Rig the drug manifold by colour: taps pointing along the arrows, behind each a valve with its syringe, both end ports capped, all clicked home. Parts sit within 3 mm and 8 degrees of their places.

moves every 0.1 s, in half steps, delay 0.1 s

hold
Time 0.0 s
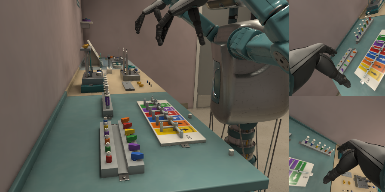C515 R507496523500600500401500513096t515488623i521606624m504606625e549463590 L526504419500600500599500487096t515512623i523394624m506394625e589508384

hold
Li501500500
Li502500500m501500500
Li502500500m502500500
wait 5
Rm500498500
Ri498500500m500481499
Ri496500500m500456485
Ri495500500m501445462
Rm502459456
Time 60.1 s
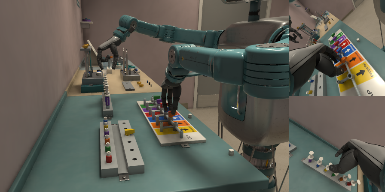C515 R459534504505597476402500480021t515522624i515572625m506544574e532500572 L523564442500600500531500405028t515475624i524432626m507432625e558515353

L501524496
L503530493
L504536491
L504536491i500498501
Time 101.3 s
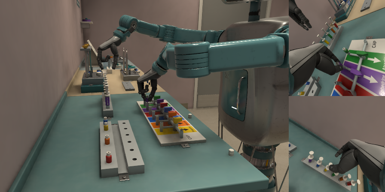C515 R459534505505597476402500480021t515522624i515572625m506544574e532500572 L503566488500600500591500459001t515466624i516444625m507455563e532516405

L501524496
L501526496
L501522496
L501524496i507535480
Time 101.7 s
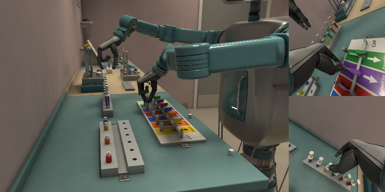C515 R460534504505597476402500480021t515522624i515572625m506544574e532500572 L503568488499600500591501459001t515465624i516444625m507455563e532517404

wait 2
L501518498t502482493i503519492
L501514498t500501500i500501500
L501508498i500499500
L501504498t500501500i500498500
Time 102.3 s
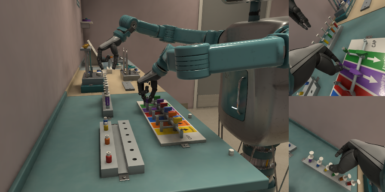C515 R459535505505597476402500480021t515522624i515572625m506544574e532500572 L503568488500600500591500459003t514467624i516443626m507455563e532517405

L500498500t500501500i500499500
L500494500t500502500i500498500
L500478500t501508500i500491499m500500502e498480499
L499462497i500490499m500501507
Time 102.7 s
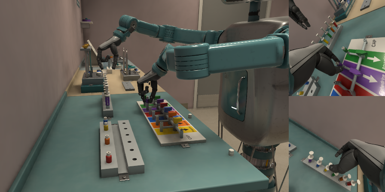C515 R459534505505597476402500480021t515522624i515572625m506544574e532500572 L503567488500600500591500459006t514469624i516440626m507455563e532515405

L498454489t500505500i499493500m500500505
L495456474t500501500m500500503
L485468443m500500502
L479484415
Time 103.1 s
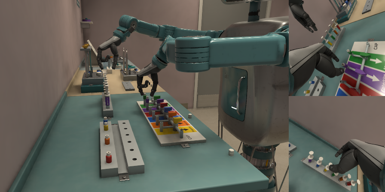C515 R459534505505597476402500480021t515522624i515572625m506544574e532500572 L502558484500600500591500459017t515475624i515431626m507456569e532511399

L475498396m500500502e522496403
L476504390m500500502e531498403
L475506387m500500502e539502404
L475506387m500500502e543504409
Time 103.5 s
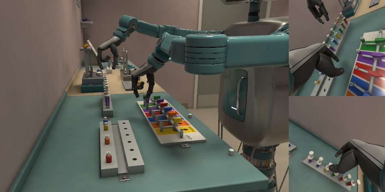C515 R459534505505597476402500480021t515522624i515572625m506544574e532500572 L497557462500600500591500459016t515475624i515431626m507456571e538510378

L475508387m499500502e547504417
L476508390m499500502e552502421
L476506390
L474506389m500500501
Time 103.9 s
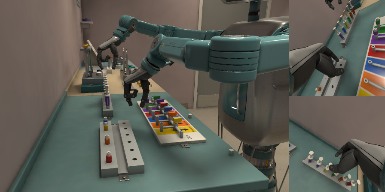C515 R459534505505597476402500480021t515522624i515572625m506544574e532500572 L491559439500600500591500459016t515475624i515431626m506456573e549511362

L474506389
L475506387
L475508387
L474508389e541496466
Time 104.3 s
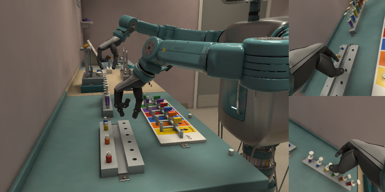C515 R459534505505597476402500480021t515522624i515572625m506544574e532500572 L486560415500600500591500459016t515475624i515431626m506457574e559512351

L474506389
L474506389
L477510393
L478514402
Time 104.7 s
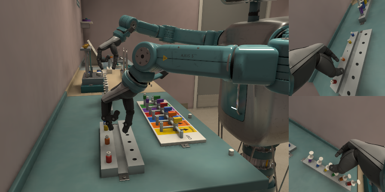C515 R459534505505597476402500480021t515522624i515572625m506544574e532500572 L480561391501600500591500459016t515475624i515431626m506457574e566513346

L484526430
L491540462
L495544485
L500542496
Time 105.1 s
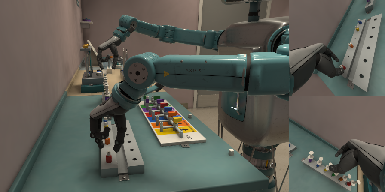C515 R459534505505597476402500480021t515522624i515572625m506544574e532500572 L477568378501600500591499459016t515475624i515431626m506457574e567516346

L500528500
hold
hold
hold
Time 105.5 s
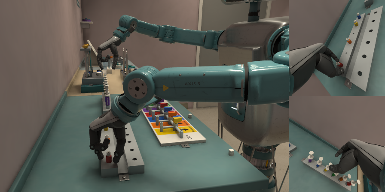C515 R459534505505597476402500480021t515522624i515572625m506544574e532500572 L477572378500600500591500459016t515475624i515431626m506457574e567517346

Lt500496501i500506500
hold
Lt500496500i500506500
Lt500494500i501506500
Lt500494500i501506500
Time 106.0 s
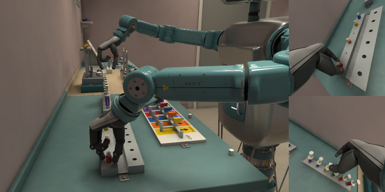C515 R459534505505597476402500480021t515522624i515572625m506544574e532500572 L477572378500600500591500459009t515471625i515437626m506457574e567517346

Lt500495500i501507500
Lt500494500i500507500
Lt501491497i501510496m500500499
Lt502481492i503519491m500500497
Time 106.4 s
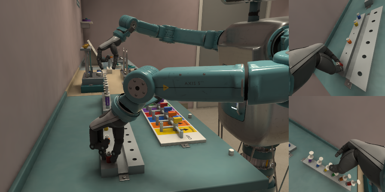C515 R459534505505597476402500480021t515522624i515572625m506544574e532500572 L477572378500600500591500459003t515467625i516442627m506456574e567517346

Lt503473488i505525486
L500492500i505524488m500500497
L502476501m500500497e503484497
L504464512t504475490m500500497
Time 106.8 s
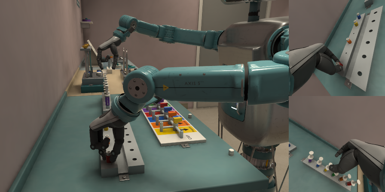C515 R459535505505597476402500480021t515522624i515572625m506544574e532500572 L477571378500600500591500459001t514466624i516443625m506456571e567516346

L509460533m500500497
L517468562
L525478587m500500497
L528486601
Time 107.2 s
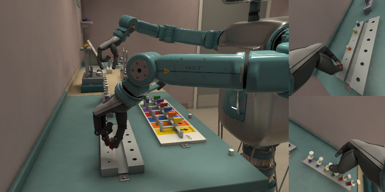C515 R459535505505597476402500480021t515522624i515572625m506544574e532500572 L480564387500600500591500459001t515466624i516444625m506456567e566513346

L530490606e477492515
L532494606m500500497e471492519
L532494606
L530494606
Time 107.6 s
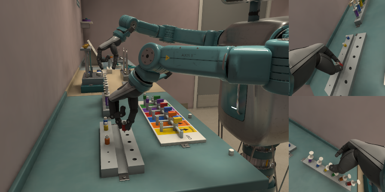C515 R459535505505597476402500480021t515522624i515572625m506544574e532500572 L487562410500600499591500459001t515466624i516444625m506456564e560512350

L530494606
L532494606
L532494606e450496552
L530492606e450494558
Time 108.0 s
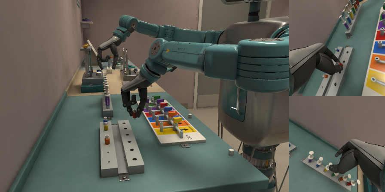C515 R459534505505597476402500480021t515522624i515572625m506544574e532500572 L493561432500600499591500460001t515466624i516444625m506456563e550512360

L530492606e449496566
L530494606e450498575
L530494606e452498580
L530496601e458500582
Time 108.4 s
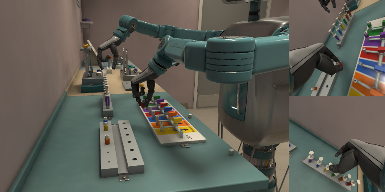C515 R459535505505597476402500480021t515522624i515572625m506544574e532500572 L500559455500600499591500460001t515466624i516444625m506456563e539511376

L528502594e465502581
L522510572
L513520544
L505522519
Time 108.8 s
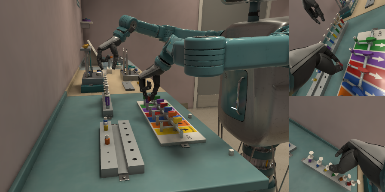C515 R459534505505597476402500480021t515522624i515572625m506544574e532500572 L505560473500600499591499460001t515466624i516444625m506456563e534513390

hold
hold
hold
L500504500
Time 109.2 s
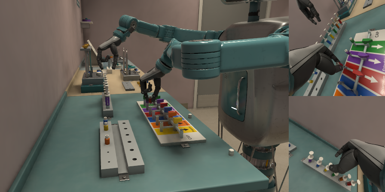C515 R459534505505597476402500480021t515522624i515572625m506544574e532500572 L505562474500600500591500460001t515466624i516444625m506456563e534514390

L500508500
L500512500
L500512500
L500514500
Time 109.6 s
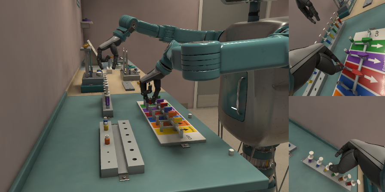C515 R459534505505597476402500480021t515522624i515572625m506544574e532500572 L505565474500600500591500459001t515466624i516444625m506456563e534515390

L500512500
L500508500
hold
hold
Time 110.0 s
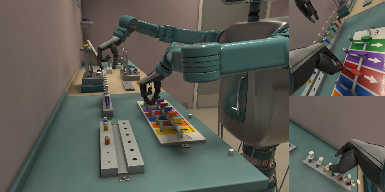C515 R459534505505597476402500480021t515522624i515572625m506544574e532500572 L505566474500600500591500460001t515466624i516444625m506456563e534516390

L501508498
L501510498
L503512499500500500500
L503514499
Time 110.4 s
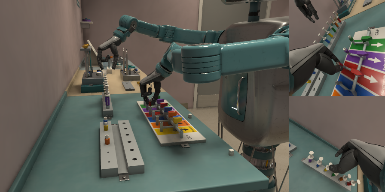C515 R459534505505597476402500480021t515522624i515572625m506544574e532500572 L505566474499600500591500459001t515466624i516444625m506456563e534516390

hold
L501514498
hold
hold
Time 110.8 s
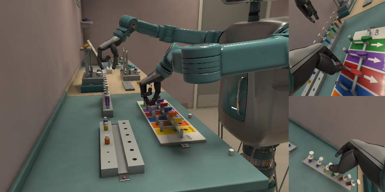C515 R459534505505597476402500480021t515522624i515572625m506544574e532500572 L505566474499600500591501459001t515466624i516444625m506456563e534516390

L503518499t505470487i505527487m500499500
L503522499t506465483i507531483
L503524497t506465482i507532482
L503526497t506465482
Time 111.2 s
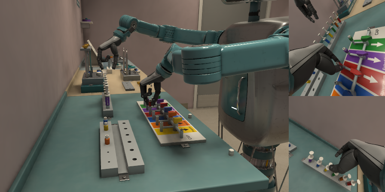C515 R460534505505597476402500480021t515522624i515572625m506544574e532500572 L505567474499600500591501459001t515465624i516443625m506455563e534517390

L501528496t505466483i507533481
L501526498
L501524496
hold
hold
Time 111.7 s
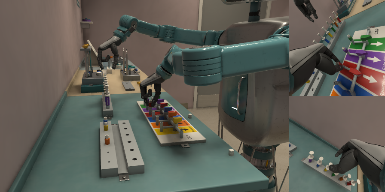C515 R460534505505597476402500480021t515522624i515572625m506544574e532500572 L505568474499600501591501459001t515465624i516444625m506455563e534518390

L501518498t502482493i503518492
L501512498t500499500i500501500
L501508498t500501500i500499500
L501504498t500501500i500499500
L500500500t500502500i500499500
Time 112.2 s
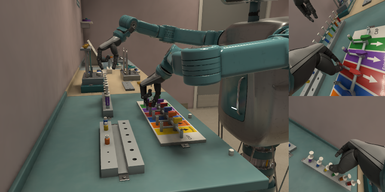C515 R459535505505597476402500480021t515522624i515572625m506544574e532500572 L506568474500600500591500459004t515467624i516441625m506455563e534518390

L500494500t500502500i500498500
L500482500t500508500i499491500m500502503
L500468500i499490499m500501504e498474499
L495458496t500505500i499493500m500501508
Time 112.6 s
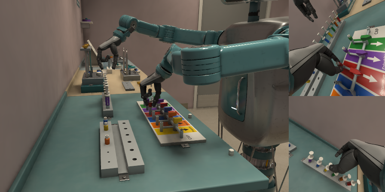C515 R459534505505597476402500480021t515522624i515572625m506544574e532500572 L506565474500600500591500459011t515472624i515436625m506456565e534515390

L487456489i500498500
L470468473m500499504
L450482457m500500502
L435498445t501500500m500500502
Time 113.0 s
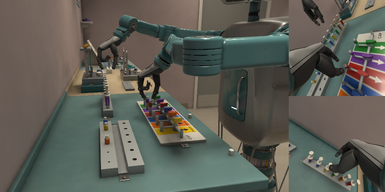C515 R459534505505597476402500480021t515522624i515572625m506544574e532500572 L501558470500600500591500460016t514475624i515431625m506456571e535511386

L426506435
L421512431m500500502e515502465
L421512431e513502471
L421512433e510504478
